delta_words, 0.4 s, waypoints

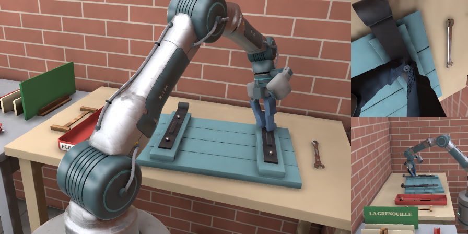R 326 460 984, 18 95 -25, 58 -31 -76, 12. Base. Camera 518, 2 41 91, 100 -4 0

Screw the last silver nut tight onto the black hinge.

R down 4 cw 5 close 4 B500500500
